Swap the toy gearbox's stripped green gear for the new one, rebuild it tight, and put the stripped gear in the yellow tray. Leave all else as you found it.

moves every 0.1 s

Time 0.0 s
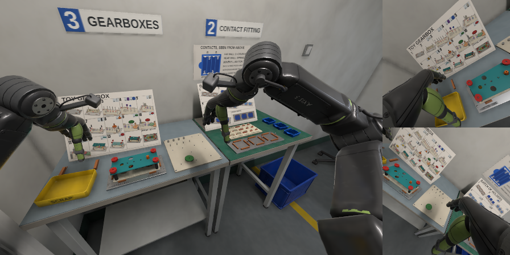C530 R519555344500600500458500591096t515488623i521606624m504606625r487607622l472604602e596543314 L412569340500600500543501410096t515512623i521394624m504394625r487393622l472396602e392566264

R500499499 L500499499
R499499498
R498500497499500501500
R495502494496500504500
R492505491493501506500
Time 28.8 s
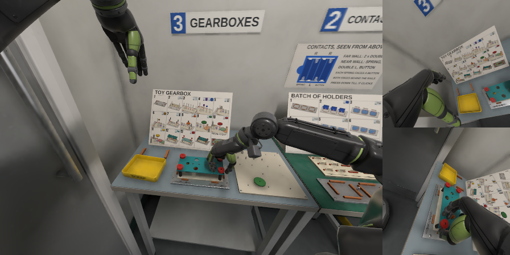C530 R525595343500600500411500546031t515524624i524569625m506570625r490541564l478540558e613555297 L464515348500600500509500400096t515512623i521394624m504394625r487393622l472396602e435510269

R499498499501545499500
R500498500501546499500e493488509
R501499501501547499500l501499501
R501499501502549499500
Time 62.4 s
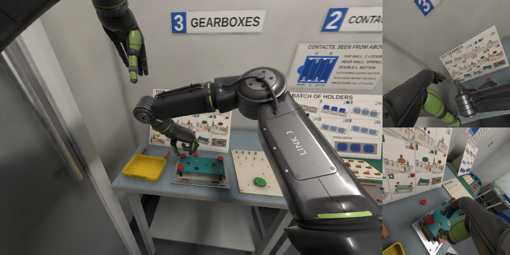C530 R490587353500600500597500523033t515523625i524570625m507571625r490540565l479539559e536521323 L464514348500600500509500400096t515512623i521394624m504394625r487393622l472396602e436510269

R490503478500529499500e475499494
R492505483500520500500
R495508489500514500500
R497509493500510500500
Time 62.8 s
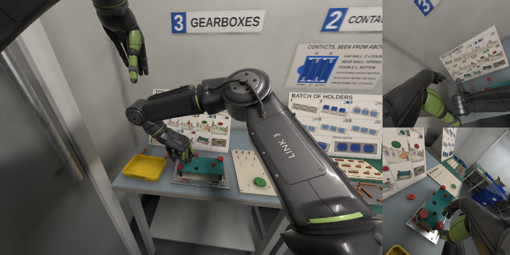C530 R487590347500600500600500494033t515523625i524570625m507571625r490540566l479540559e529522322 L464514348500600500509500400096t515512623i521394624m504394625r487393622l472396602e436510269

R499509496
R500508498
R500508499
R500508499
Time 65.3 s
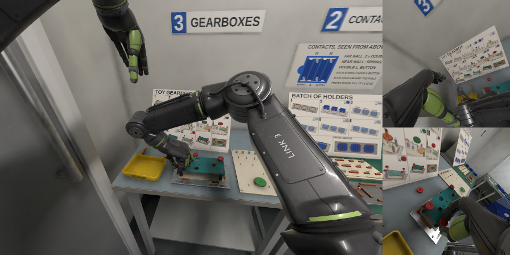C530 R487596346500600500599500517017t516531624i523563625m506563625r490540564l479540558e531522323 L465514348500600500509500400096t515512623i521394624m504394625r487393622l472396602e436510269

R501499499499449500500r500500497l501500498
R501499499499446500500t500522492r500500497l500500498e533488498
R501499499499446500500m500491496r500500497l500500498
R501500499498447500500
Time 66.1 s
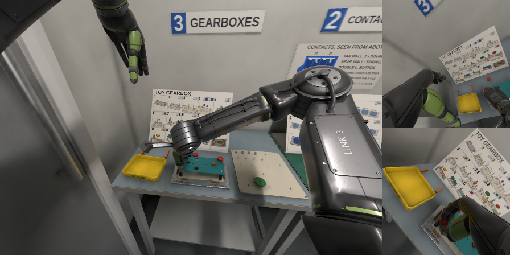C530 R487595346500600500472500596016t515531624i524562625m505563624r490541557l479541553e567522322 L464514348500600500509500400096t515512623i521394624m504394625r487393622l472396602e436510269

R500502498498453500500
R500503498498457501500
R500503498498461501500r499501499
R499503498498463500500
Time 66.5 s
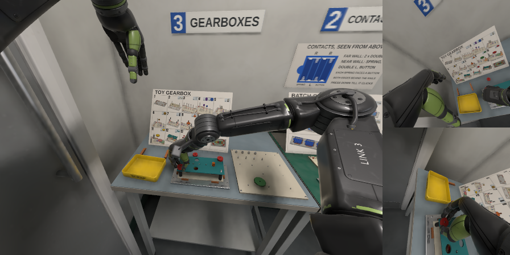C530 R487595346500600501419499558016t514532624i524562625m505563624r490542556l478541551e581532321 L464514348500600500509500400096t515512623i521394624m504394625r487393622l472396602e435510269

R499503498498464500500
R499502498497464500500
R499502498497463500500
R499502497497460500500
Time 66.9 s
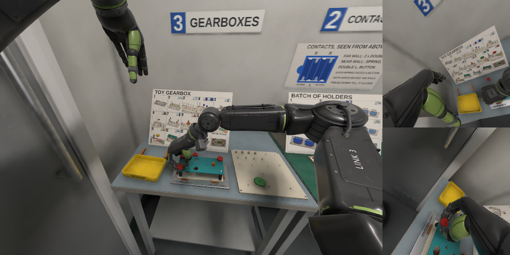C530 R487595347500600502400500508016t514531624i524561625m505563624r490542556l478542551e582539323 L464514348500600500509500400096t515512623i521394624m504394625r487393622l472396602e435510269

R499502497497457500500
R499502498497454500500e473515515
R498501498497450500500
R498500498497446500500
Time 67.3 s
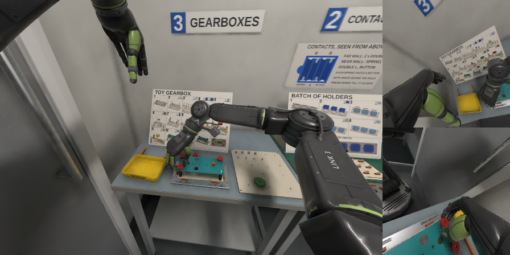C530 R487595347500600502418501443016t514531624i524561625m505562624r490542556l478542551e571546329 L464514348500600500509500400096t515512623i521394624m504394625r487393622l472396602e435510269

R498500498497445500500e447507514
R498500498498445500500
R498499498498445499500e446502505
R498499498498452499500
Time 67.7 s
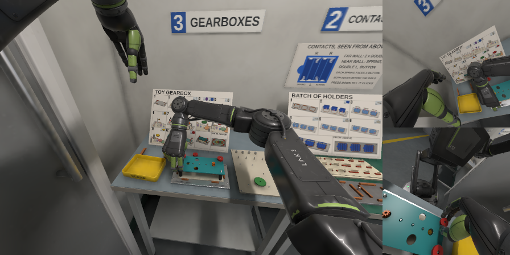C530 R487595347499600501486501401016t515531624i524562625m505562624r490542556l478542551e550548333 L464514348500600500509500400096t515512623i521394624m504394625r487393622l472396602e436510269

R498499498498473499500
R499499497499491499500
R499499497i497490496m501491497r500501500
hold
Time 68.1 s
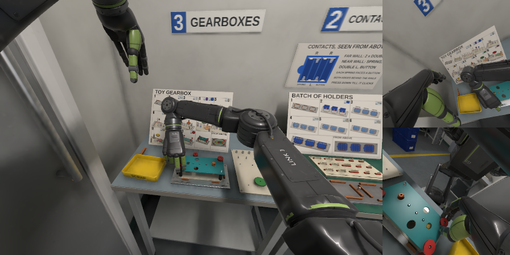C530 R487595346499600501511501401016t515531624i524562625m506563624r490543556l478542551e544548333 L465514347500600500509500400096t515512623i521394624m504394625r487393622l472396602e436509268

R499499497499502499500t500515495i499494498m500494498
R499499498499508499500t500504499i501498500m499498499r500499500
R499499498500519500500t500499500i501501500m499501500e514498500
R499500497501535500500t500497500i500503500m499503500
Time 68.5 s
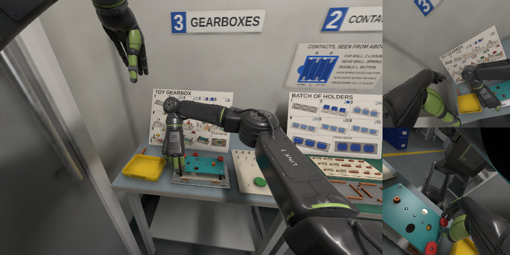C530 R487596346500600500497500400019t515529624i525562625m506563624r490542556l478542551e547548333 L464514347500600500509500400096t515512623i521394624m504394625r487393622l472396602e436510268

R499500497501547500500t500496500i500505500m500505500
R500500497501552500500m500503500e548498494
R500498498501553500500
R499498498501553500500e547493486
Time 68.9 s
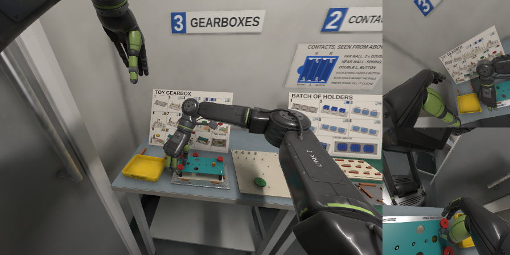C530 R487596346501600501437501422027t514525624i525567625m505567625r490542556l478542551e566547330 L465515347500600500509500400096t515512623i521394624m504394625r487393622l472396602e435510268

R499498498501552500500t500499500i500501500r500500501l500499501
R499499498501550500500m500501500r500498503e534487484
R499499499501546500500i499501500l501498503e523479485
R499499499501541500500r500499505l501499505
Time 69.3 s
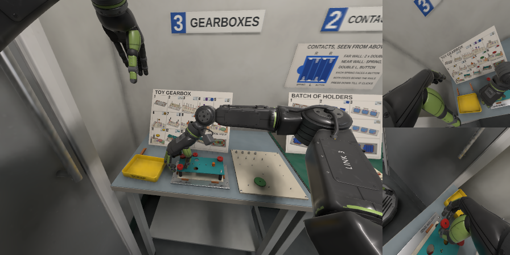C530 R487595346501600500400501494028t514525624i524568625m505568625r490540559l478540552e580541324 L464514348500600500509500400096t515512623i521394624m504394625r487393622l472396602e435510269

R500498499501538500500m501501500l501499503e509476488
R500499500501537500500i500501500r500499503l500500502
R500499500502536500500m501501501r500500502l500500502e498486496
R499498499502536500500r500500502e496500502
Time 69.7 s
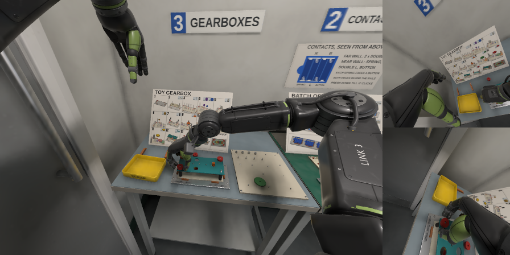C530 R487595346500600500409500541029t514525624i524569625m506569625r490540563l478539556e582532320 L464514348500600500509500400096t515512623i521394624m504394625r487393622l472396602e435510269

R499498500501536500500r500500502e491510508
R500498501501541500500r500500502l500500502e482507511
R500498500502547500500
R499498499502551499500
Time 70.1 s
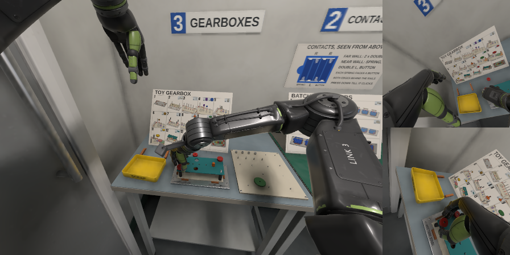C530 R487595346500600500455500589030t514525624i524569625m507569626r490540565l478539559e574533324 L464515348500600500509500400096t515512623i521394624m504394625r487393622l472396602e435510269

R499497499502553499500l501500501e450484509
R499497500502553499500r500500501
R500498500502553499500e447487502
R500498499501553499500e450489499
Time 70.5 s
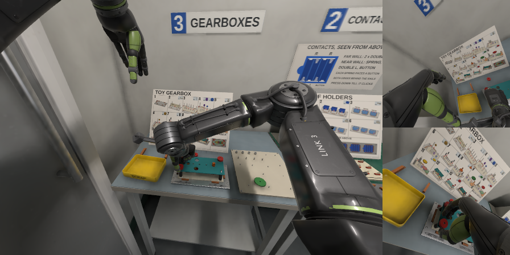C530 R487595346499600500532500595030t514525624i524569625m507569626r490540566l479539560e553528327 L464515348500600500509500400096t515512623i521394624m504394625r487393622l472396602e436510269

R500497499501553499500e454493497
R500499498500553499500e456492494
R500500498501553499500e460491491
R499499498502553499500e466497492
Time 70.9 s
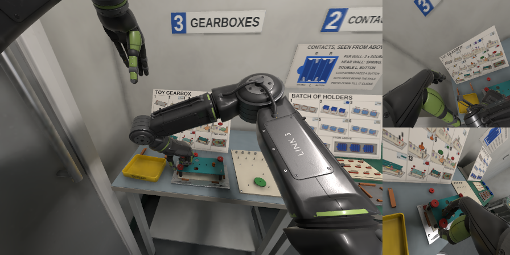C530 R487596346500600500586500552030t514525624i524569625m507569626r490540566l479539560e535524324 L465515348500600500509500400096t515512623i521394624m504394625r487393622l472396602e436510269

R499499498501552500500
R499499499501536500500
R500499500500515500500
hold
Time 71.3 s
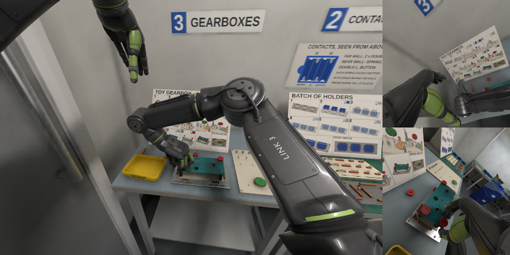C530 R487596346500600500600500491030t514525624i524569625m507569626r490540566l479539560e528527324 L465514348500600500509500400096t515512623i521394624m504394625r487393622l472396602e436510269

hold
R500499498t501502500i500498500m500497500
R500500499500499500500t501504500i500496500m500494500
R500499499500498500500t500504500i500496500
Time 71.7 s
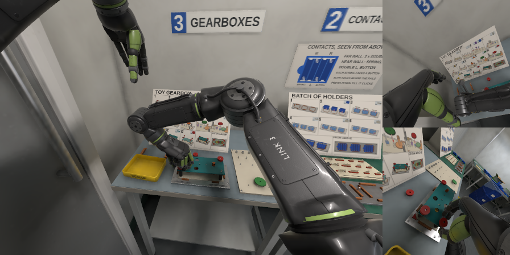C530 R487596346500600500600500491026t515526624i524568625m507566626r490540566l479539560e529527324 L465514348500600500509500400096t515512623i521394624m504394625r487393622l472396602e436510269

R501499499500497500500t500504500i500496500m500495499e499496498
R500499499500494500500t500504500i500496500m500499499
R500499499500490500500t500502499i500499500m500498499
R500499499500479500500t501509497i499497499m499495498r500501498l500500498
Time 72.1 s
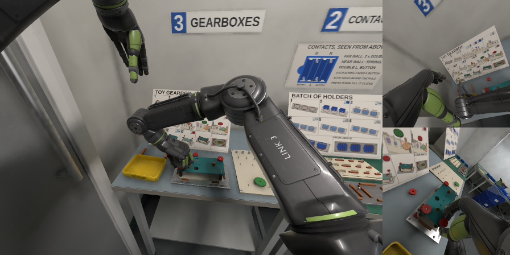C530 R487596346500600500600500501020t515529624i524564625m507564625r490540566l479539560e529525324 L465514348500600500509500400096t515512623i521394624m504394625r487393622l472396602e436510269

R500499499500467500500t501515495i499494498m499492497r500500497
R500499499499457500500t501517495i499493498m499492497r500500497l501500497
R501499499499450500500t500516495m500491497r500500497e526487498
R501499499499447501500m500492497r500500497l501500498
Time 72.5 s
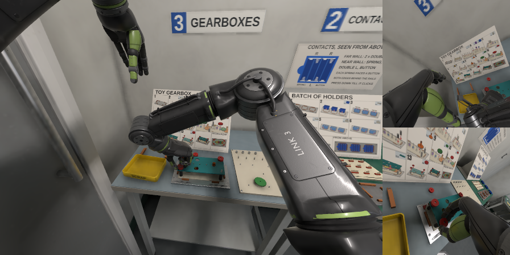C530 R487596346500600500581500559017t516531624i524562625m506562625r490540563l479539557e537521323 L465514348500600500509500400096t515512623i521394624m504394625r487393622l472396602e436510269

R501500498499446500500t499516495r500500497l500500498
R501500498499446500500r500500497l500500498e545498499
R501501498498446500500
R501501498498446500500r500501497l500501498e554510498
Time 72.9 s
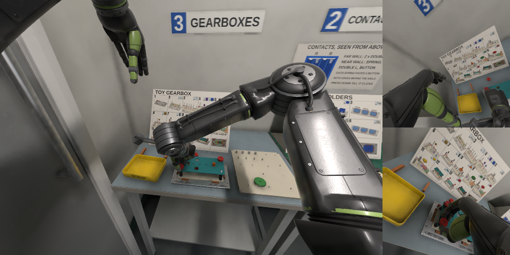C530 R487596346500600500512500599017t517531624i524563625m506562625r490540560l479539554e556520323 L464515348500600500509500400096t515512623i521394624m504394625r487393622l472396602e436510269

R500502498498446501500
R500502498498449501500e549520495
R500502498498453500500t498515495r500501498l500501498
R500503498498458500500
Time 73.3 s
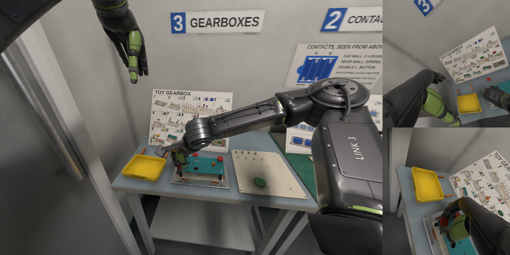C530 R487595346500600501446500584017t516531623i524563625m506562625r490541558l479540553e576527321 L464515348500600500509500400096t515512623i521394624m504394625r487393622l472396602e435510269

R500503498498462500500e521515497
R500503498498464501500r499502499l500501500
R500503497497465501500
R500503497497465500500
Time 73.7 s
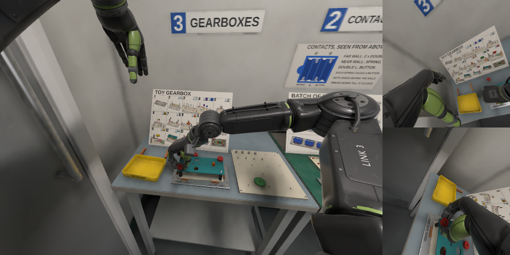C530 R487595346500600502409499542017t514531623i524562625m506563625r490542556l478542551e583533320 L464515348500600500509500400096t515512623i521394624m504394625r487393622l472396602e435510269

R500502498497464500500
R500502497497462500500
R500502497498459500500
R499502498498455500500
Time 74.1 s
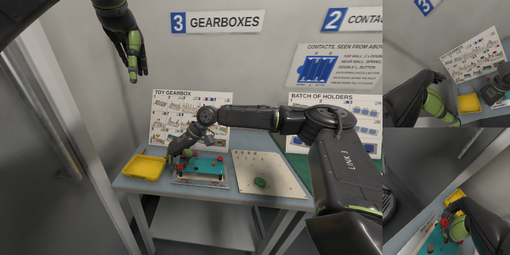C530 R487595347500600502402500480017t514530623i524561625m506562625r490543556l478542551e579542325 L464514348500600500509500400096t515512623i521394624m504394625r487393622l472396602e435510269

R499501498497450499500e463513517
R499501498497447499500
R499500499497445500500e450508514
R499500499497445500500
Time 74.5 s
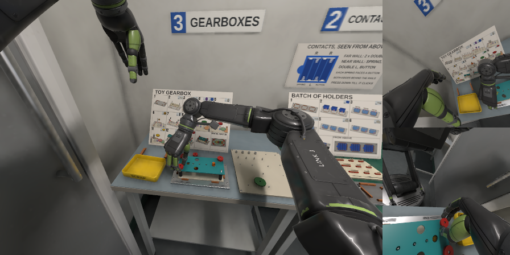C530 R487595347499600501444501417017t514530623i524561625m506562624r490543556l478542551e562547331 L464514348500600500509500400096t515512623i521394624m504394625r487393622l472396602e436510269

R499499499498445499500e445504507
R498499499498449499500
R498499498498468499500
R499499498499489499500
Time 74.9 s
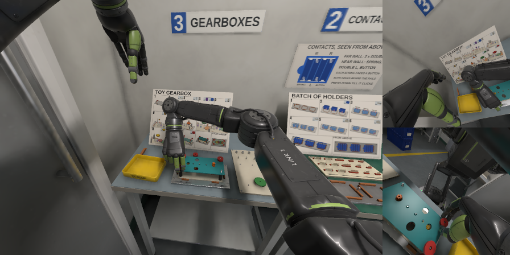C530 R488596346499600500509500400017t515530623i524562625m506562625r490543556l478542551e545548333 L464515348500600500509500400096t515512623i521394624m504394625r487393622l472396602e436510269

hold
Rt500514496i499495498m501494498
Rt500511497i499497499m501496499
hold
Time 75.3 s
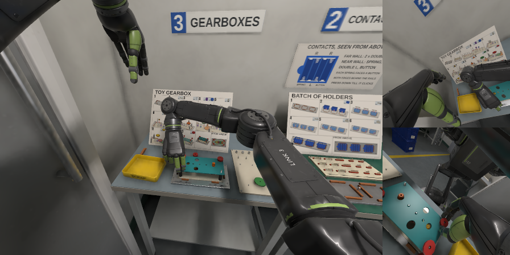C530 R487596346500600500510500401017t515530624i524562625m507562625r490543556l478542551e544548333 L465514347500600500509500400096t515512623i521394624m504394625r487393622l472396602e436510269

R500499498500504500500t500506499i500498500m500497500e502498500
R500499498500510500500t500501500i500499500m499500500e507498500
R499500498501522500500t500498500i500502500m499502500
R499500498501538499500t500497500i500504500m500504500e533499498
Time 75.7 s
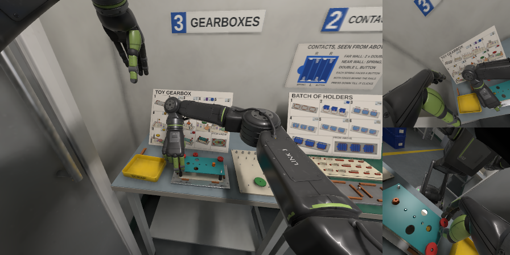C530 R487596346500600500493500400020t514528624i524563625m506563625r490543556l478542551e548548333 L465514347500600500509500400096t515512623i521394624m504394625r487393622l472396602e436510269

R500500498501549500500i500504500m500504500
R500499497501553500500e551497492
R500498498501554500500i500502500m500502500r500499502l500499501
R499498498501554500500m500502500l500500502e546491485
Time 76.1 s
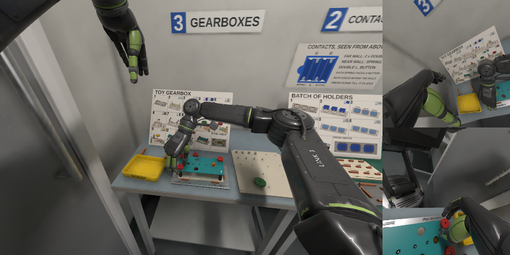C530 R487596346501600500426501433026t514526624i524567625m506567625r490543556l478542551e568546330 L465515347500600500509500400096t515512623i521394624m504394625r487393622l472396602e435510269

R499498498502551500500t501499500i500502500r500497503l501498504
R499498499502548500500r500499505l500499503e530484484
R499499499501544500500r500499504l501498505e521478485
R499499499501540500500r500500503
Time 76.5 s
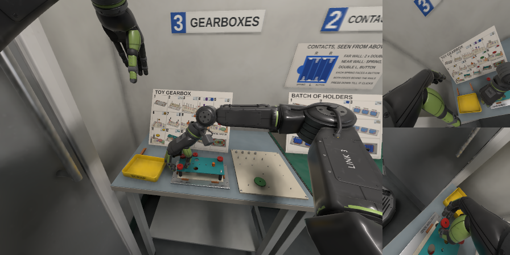C530 R487595346501600500400501499029t515525624i524569625m506569625r490541561l478540556e581539323 L464514348500600500509500400096t515512623i521394624m504394625r487393622l472396602e435510269

R499498499502537500500r500500502l501499503
R500498499501535500500r500500502
R500499499501535500500r500500502l500500501e497486496
R500499500502535500500r500500502l500500501e494498502
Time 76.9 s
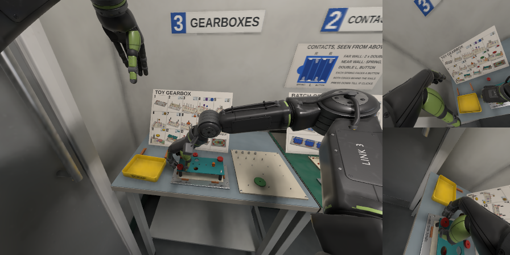C530 R487595346500600500410500544029t515525624i524569625m506569625r490540564l479539559e581531320 L464515348500600500509500400096t515512623i521394624m504394625r487393622l472396602e435510269

R499498500502535500500r500500502e492507507
R500498500501541500500e482504510
R501498501501548499500
R502498501502552499500m499494498
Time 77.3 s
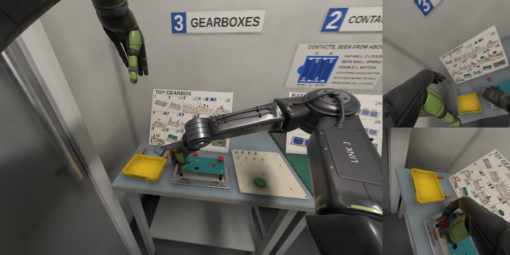C530 R486595346499600500456500590033t515525624i524569625m508576627r490540566l478539559e574531324 L464515348500600500509500400096t515512623i521394624m504394625r487393622l472396602e436510269

R503499501502554499500m498491497
R506500501501555498500m496489497e448487506
R510502500500556497500m494488497e447486501
R513503498499556497500m493487497e451492499
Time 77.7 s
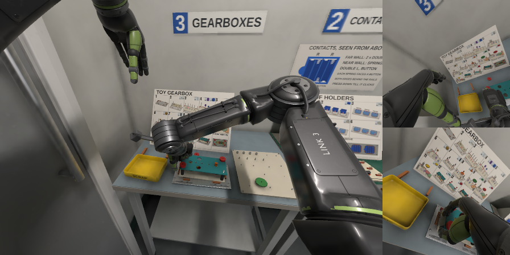C530 R484593347497600502531499595032t515525624i524568625m512574626r490540566l478539559e553525326 L465515347500600500509500400096t515512623i521394624m504394625r487393622l472396602e437510269

R516505496498557497500m492487497e457502500
R519508494497558496500m491489497e460502498
R504501498500555499500m499499500e459497494
R497500499500554499500m501505502e463498493
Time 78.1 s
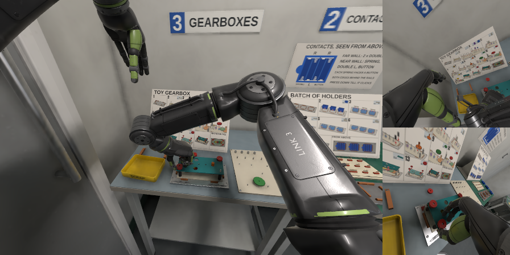C530 R487595346499600501591500542027t515524624i524569625m504562623r490540566l478539559e534523324 L465514347499600500509500400096t515512623i521394624m504394625r487393622l472396602e435510269

R496500499500552499500t500501500m502507502
R497500499500535500500
R500500499500514500500m501503501
hold
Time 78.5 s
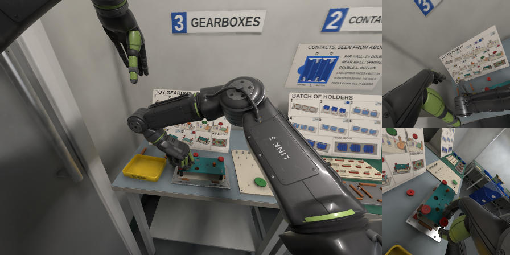C530 R487596346500600500600500492029t515524624i524569625m506569625r490540566l478539559e528526324 L464515348500600500510500400096t515512623i521394624m504394625r487393622l472396602e436510269

R501498498
hold
hold
Rt500505501i500497501m500495500
